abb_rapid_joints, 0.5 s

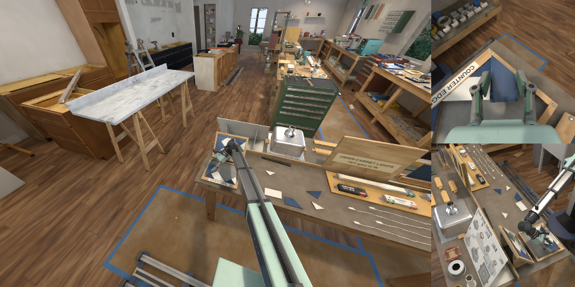R joints -23 77 189 180 47 -98 66, 675 437 853, -54 55 -63, 72 70 0, 52. Torso joints 688. Base. Camera 35 196 1685, 71 23 -66, 31 -95 0
MoveAbsJ [-22.6,77.5,189.2,180.3,46.6,-98.1,66.3], vmax, fine, tool0;
g_MoveTo 52.1;
Set_torso [687.6];
Set_base [0.0,0.0,0.0];

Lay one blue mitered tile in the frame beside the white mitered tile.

MoveAbsJ [-22.6,76.5,190.2,181.3,46.6,-97.2,65.8], vmax, fine, tool0;
g_MoveTo 42.3;
Set_base [0.0,-0.1,0.0];
